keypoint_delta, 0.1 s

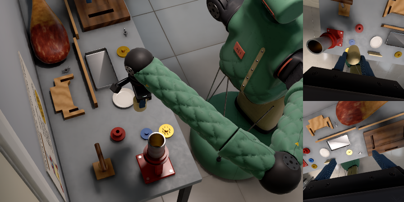R -237 1094 1142, 0 100 0, -26 0 97, 110. L -25 1158 693, 0 100 1, -29 -1 96, 40. Camera 1439, 1 86 51, 100 -1 0

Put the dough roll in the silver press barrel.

R500500500 L522472449503501494501500503
